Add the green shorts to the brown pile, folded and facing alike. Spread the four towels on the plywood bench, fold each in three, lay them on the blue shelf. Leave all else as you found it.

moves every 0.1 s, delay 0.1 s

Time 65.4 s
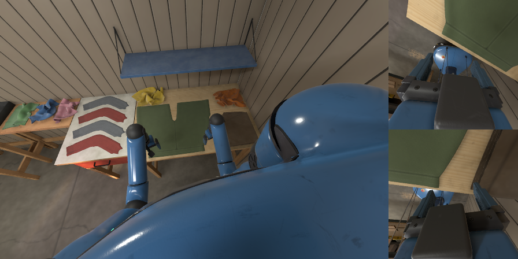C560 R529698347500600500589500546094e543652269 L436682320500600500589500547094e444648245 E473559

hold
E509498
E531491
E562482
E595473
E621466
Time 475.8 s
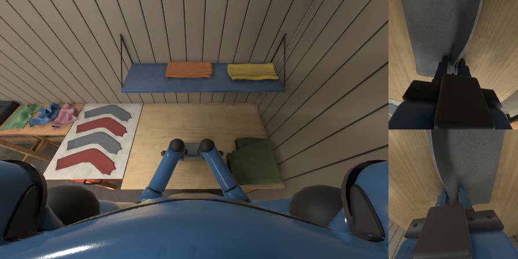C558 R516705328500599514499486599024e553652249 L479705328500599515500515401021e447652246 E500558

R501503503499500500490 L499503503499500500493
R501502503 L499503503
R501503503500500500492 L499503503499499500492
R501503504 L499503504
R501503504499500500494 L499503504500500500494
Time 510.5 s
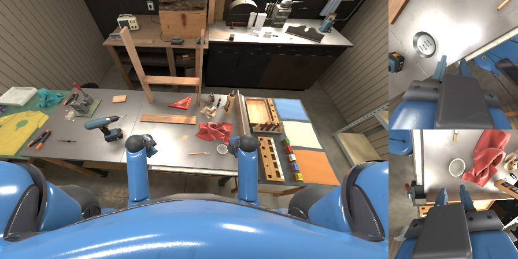C558 R554674326500595531465471589033e554652235 L441674325500595531564524427033e447652235 E500558

B508497517
B504498510
hold
hold
hold
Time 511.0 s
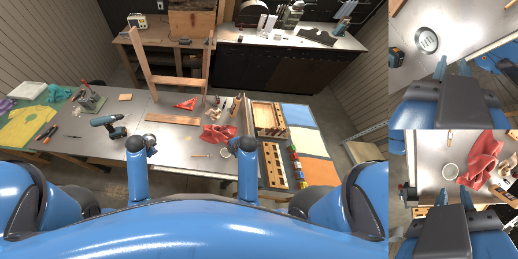C558 R554674326500595531465471589033e554652235 L441674325500595531564524427033e447652235 E500558

hold
hold
hold
R501499507499498499500 L507501506499499500500
R501498513499495499500 L515501512498499500500
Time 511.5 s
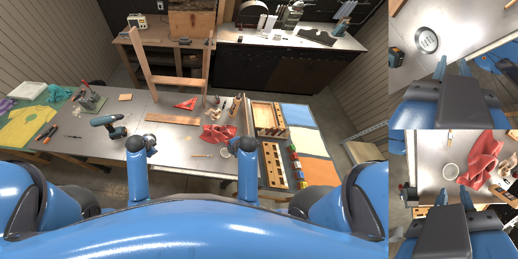C558 R554674327500595530464472589033e554652237 L442674326500595530565523427033e447652236 E500558

R501498521498492498500 L523502519496499499500
R501498527497489497500 L530503524495498498500
R502498530497488497500 L533504527495497499500
R502498529497488497500 L533504528495498499500
R502497528497489497500 L533503526495498498500
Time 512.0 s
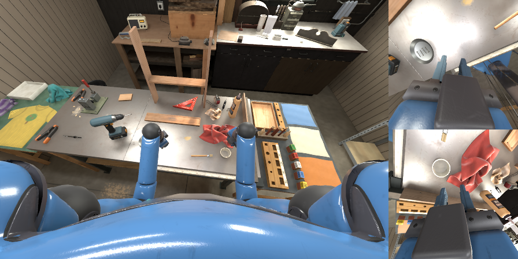C558 R554673341499597525445478581033e554652254 L458676339500598522568516428033e448652254 E500558

R502495528498489497500 L533503524496498498500
R501495527498488497500 L534503523496498499500
R500496527498488497500 L534504523496498499500
R500495528498488497500 L535505523496497499500
R500495529498488497500 L535505522495497499500
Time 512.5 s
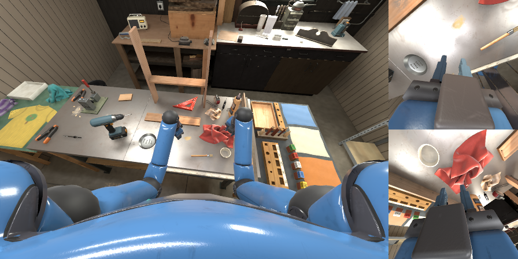C558 R555670357500598521427485567033e555648273 L477678353501599513571509430033e455648273 E500558

R500495528498488498500 L536505521495498498500
R499494527498487498500 L536506520496498498500
R499493526498487498500 L537507519497498499500
R498492526498488498500 L537507518497499499500
R498493527499488498500 L537506517496499499500
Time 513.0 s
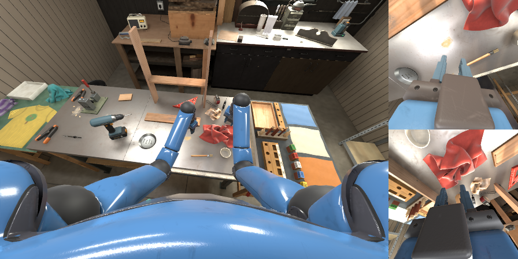C558 R554667372499599516413492548033e554641290 L497682364502600505574502433033e465639289 E500558

R498493526499488497500 L536506517496498499500
R499494521499490498500 L529505514497498499500
R499496515499493499500 L520504510
R499497507500496499500 L510501504
L503499500500500499500
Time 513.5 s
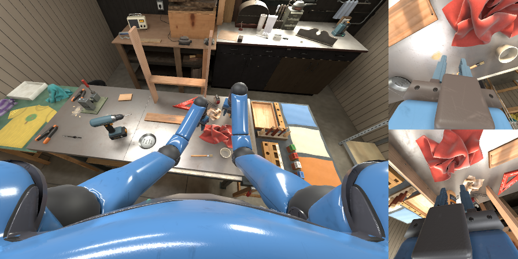C558 R553665382500599514406496533033e554635299 L511685370503600500576498435033e473630298 E500558

hold
hold
hold
hold
R501501501 L500501501
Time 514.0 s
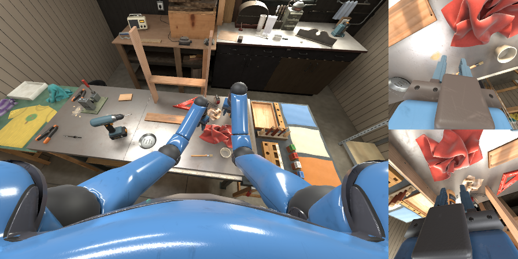C558 R553665382500599514406496533033e554635299 L511685371504600500576497435033e473630299 E500558

R500501501 L500501502
hold
hold
hold
R500501500 L500502499
R500508500e501508500 L500508500e500508500
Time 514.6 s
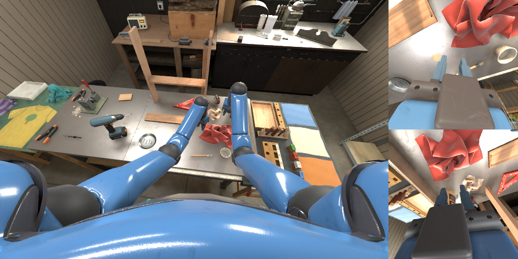C558 R553665382500599514406496533033e554635299 L511685371504600500576497435033e473629300 E500558

R500516500e501517500 L500516500e501517500
R500522500e501522500 L500522500e500521500
R500525500e501522499 L500525500e500521500
R500524500e500521499 L500524500e500520500
R500520500e500520500 L500520500e500520500
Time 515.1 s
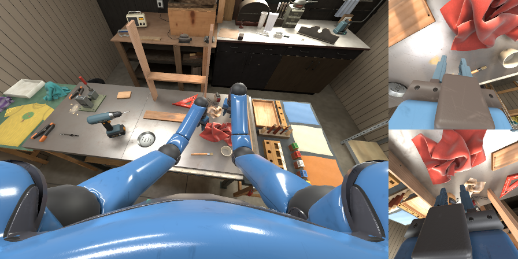C558 R553667382500599514406496534033e554636299 L511687371504600500576497435033e473630299 E500558

R500519500e500520500 L500518500e500520500
R500519499e500520500 L500519499e500520500
R500516499e500519501 L500516499e500519500
R500509500e500515502 L500509500e501516500
hold
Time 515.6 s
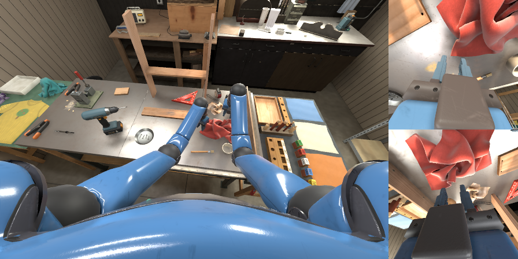C558 R553666382500599514406496534033e554636299 L511686371504600500576497435033e473630299 E500558

hold
hold
hold
hold
R500503500 L500503500
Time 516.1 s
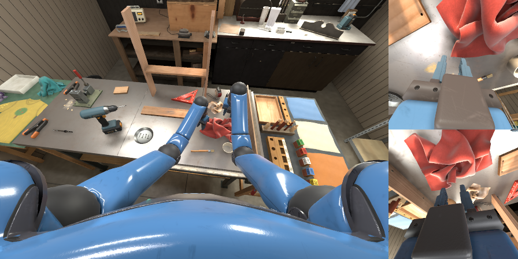C558 R553665383500599514406496533033e554635300 L511685371504600500576497435033e473629300 E500558

R500509500e500509500 L500510500e500509500
R500515500e500517501 L500516499e500518500
R500516500e500519501 L500517499e500519500
R500511500e500512501 L501511500e501512500
hold
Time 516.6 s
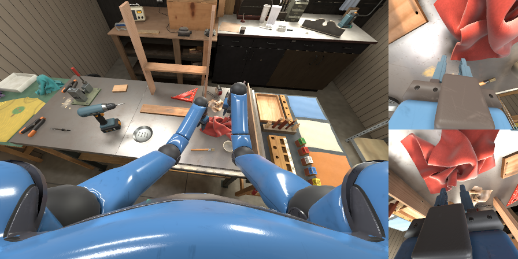C558 R553665382500599514406496533033e554635299 L511685371504600500576497435033e473630299 E500558

L500499500
hold
hold
hold
L501502501499501500500
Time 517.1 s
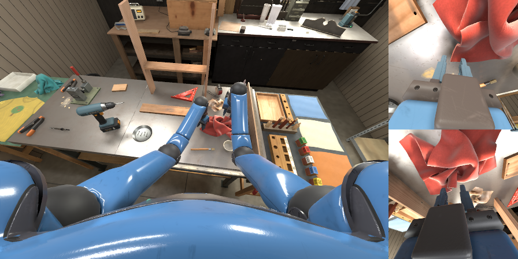C558 R554665382500599514406496533033e554635299 L511685371504600500576497435033e473629300 E500558

L503504502498502500500
L505507503498503500500
L505509504498503500500
L503508502499502500500
L501506501
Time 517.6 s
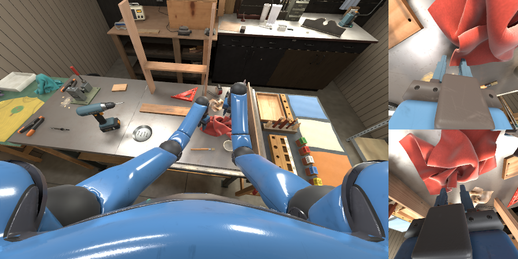C558 R553665382500599514406496533033e554635299 L513689373504600496573495431033e475625303 E500558

hold
L499501499
hold
hold
hold
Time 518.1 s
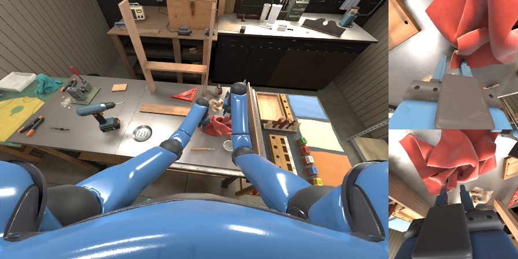C558 R553665382500599514406496533033e554635299 L513690373504600496573495431033e475625303 E500558

L500501500
L500502500
L500502500
L500503500
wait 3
L500503500500500501495
L501503499
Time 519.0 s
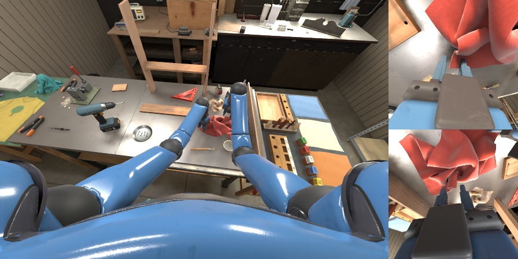C558 R554665383500599514406496533033e554635300 L513690373504600496572495431033e476625304 E500558

L501503498500500500490
L502503498
L502503498500500501486
L501503498
L501503497500500500494
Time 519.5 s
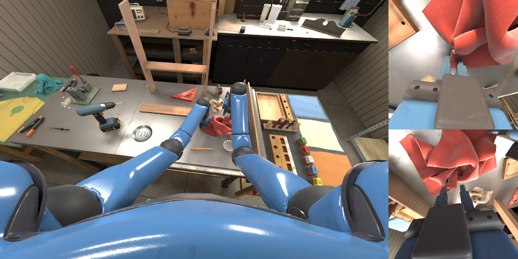C558 R554665383500599514406496533033e554635300 L514690372503600496572495431017e476625304 E500558

L501503497
L501503497500500500496
L502503497
L502503497500500501495
hold
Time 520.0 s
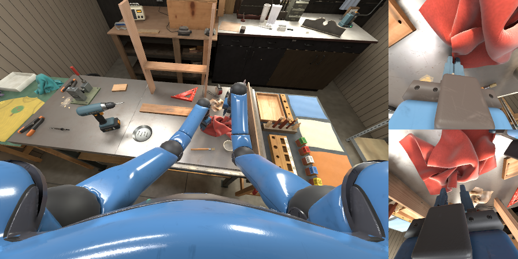C558 R554665383500599514406496533033e554635300 L515690371503600497572495431003e476626302 E500558

L501503498
L501503498
hold
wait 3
R495501503499499500500 L496499496499500500500
R489503506499498500500 L491495492
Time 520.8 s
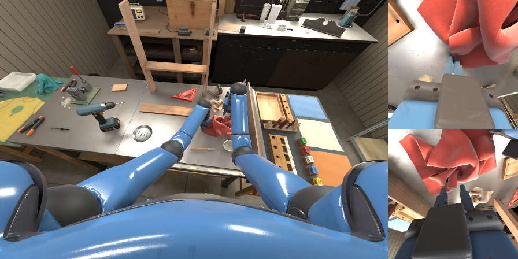C558 R553665383500599513406496533033e553635300 L515689370503600496573495431003e476627301 E500558

R482505508499497500500 L484491488
R475506508498497499500 L478489485
R471507508498497499500 L476491484
R471508507498496499500 L476494484499499500500
R472509506498496499500 L476496484
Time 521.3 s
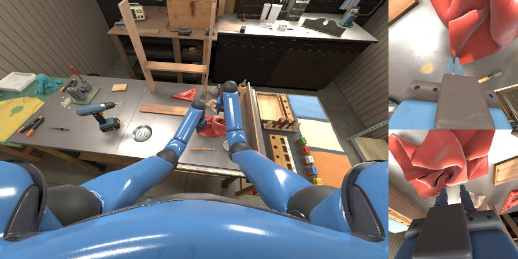C558 R541669387501599510404498528033e548631305 L505685363504600496573495431003e468636293 E500558

R472510506498497499500 L477497484500499500500
R472509506498497499500 L477498484500499500500
R473508505498497499500 L477498484
R477506504498497499500 L482498487499499500500
R484505503499498499500 L487499491
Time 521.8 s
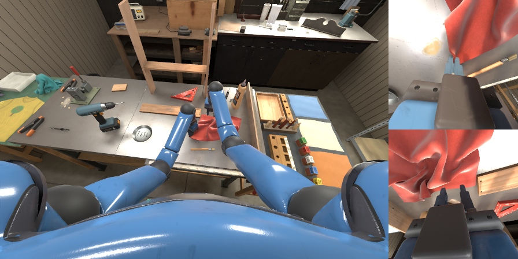C558 R526674390503600506402501522033e540625310 L492684354504600496574494433003e461643283 E500558

R492503502 L493499495
hold
L501500500
hold
hold
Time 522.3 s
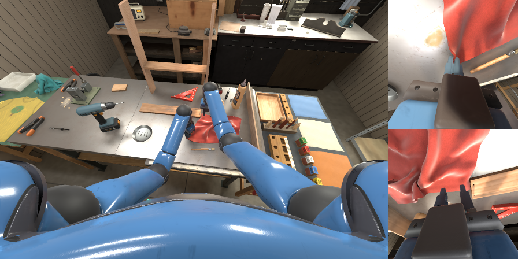C558 R523675391503600505402502521033e539624310 L490684353504600495574494433003e460643282 E500558

hold
R499499499 L499500499
hold
L500499499
hold
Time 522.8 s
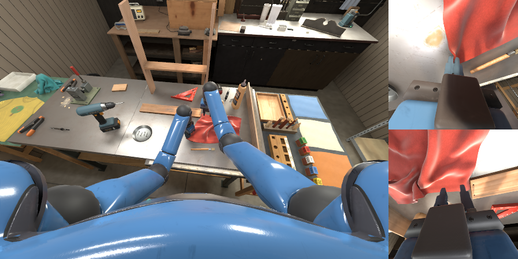C558 R522675390503600505402502521033e539624310 L490684352504600495574494433003e460643282 E500558

hold
hold
R499502503500499500500
R499505506
R498509509501498501500
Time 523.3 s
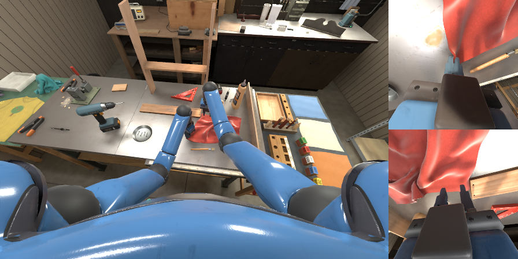C558 R522676392503600505402502520033e539623311 L490684352504600495574494433003e460643282 E500558

R497512511501498502503
R497513511
R498514510501498501500
R498516507
R499517504
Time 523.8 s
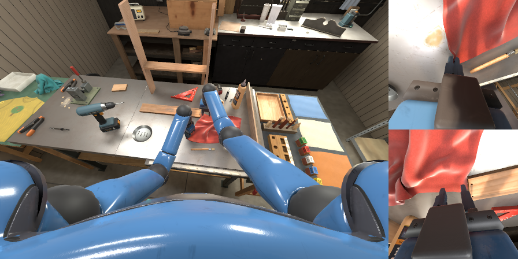C558 R521684397501600506401500517036e538617316 L490684352504600495574494433003e460643282 E500558

R500513502
R500509501
R500505500
hold
hold
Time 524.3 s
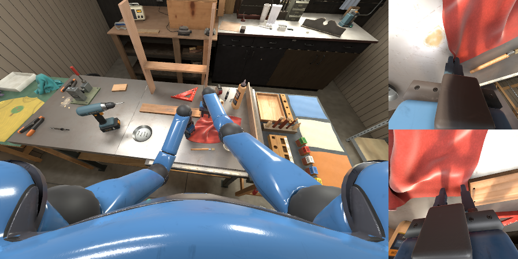C558 R521689398501600507401500517036e538615317 L490684352504600495574494433003e460643282 E500558

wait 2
R500500500
R500502500
R500503500
R500503500
R500504500
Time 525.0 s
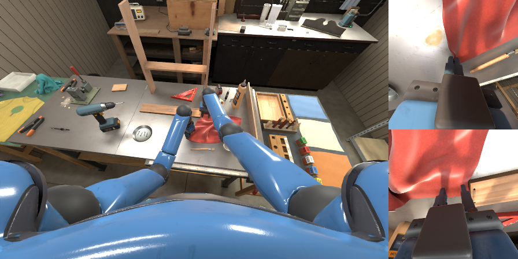C558 R521690398501600507401500517036e538615318 L490683352504600495574494433003e460643282 E500558

R500504500
R500504500
hold
R501504500500500500494
hold
R502504499500500500490
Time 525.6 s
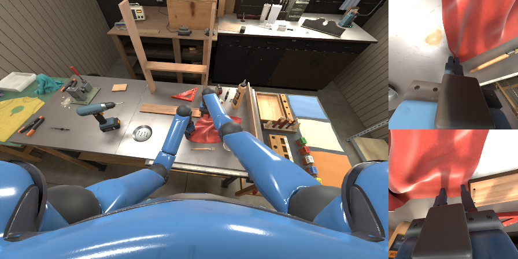C558 R521690399501600507401500517034e538614318 L490683352504600495574494433003e460643282 E500558

hold
R503504498499500500491
hold
R503504499500500500495
hold
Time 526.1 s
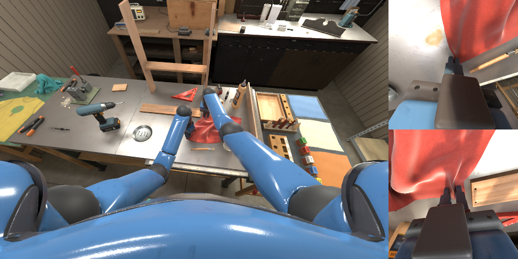C558 R522690398500600507401499517012e539615318 L490683352504600495574494433003e460643282 E500558

R503504498500500500496
hold
R503504499500500500495
R503504499
R503504498
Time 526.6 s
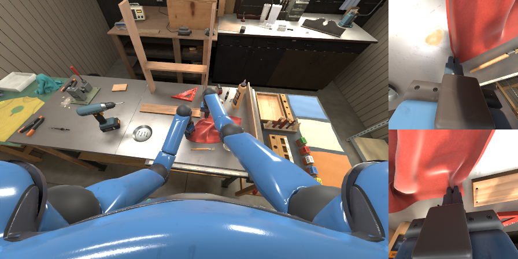C558 R523690398500600507401499517004e539616317 L490683352504600495574494433003e460643282 E500558

hold
hold
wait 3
R501502499 L500498500
R501497499e500492501 L500493500e500494499
R501489499e500483501 L500486500e500485499
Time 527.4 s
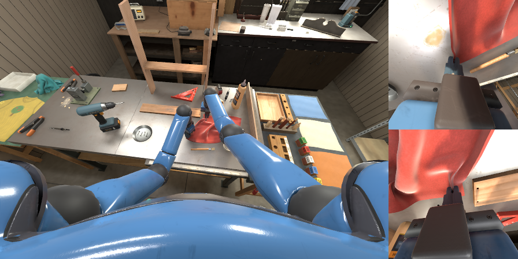C558 R523690398500600507401499517004e539616317 L490683352504600495574494433003e460643282 E500558

R501480499e500478501 L500479500e500479500
R501474499e500479500 L500474499e501478500
R500473499e500480499 L500473499e501479501
R500475499e500480500 L500476500e501479500
R500478500e500479500 L500478500e500479500
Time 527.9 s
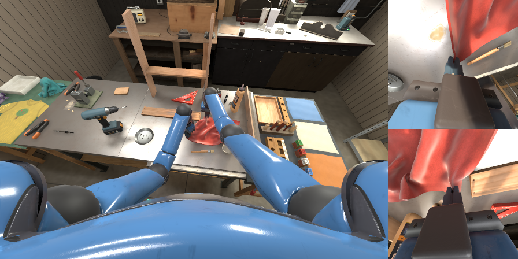C558 R523689398500600507401499517004e539616317 L490682352504600495574494433003e460642283 E500558

R500481500e500478501 L500481500e500480499
R500480500e500478501 L500480500e500480499
R500479499e500478501 L500480500e500480499
R500480499e500478501 L500480499e500479499
R500484499e499476502 L500484499e500480498
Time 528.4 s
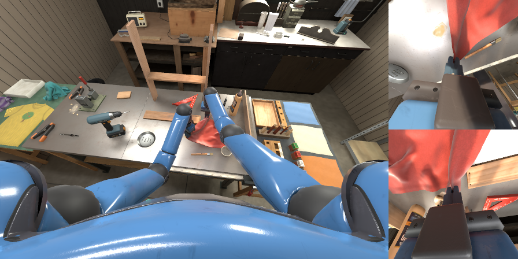C558 R523689398500600507401499517004e539617316 L490682352504600495574494433003e460643282 E500558

R500490500e499484502 L500491500e500487498
Re500495501
hold
hold
L500499500
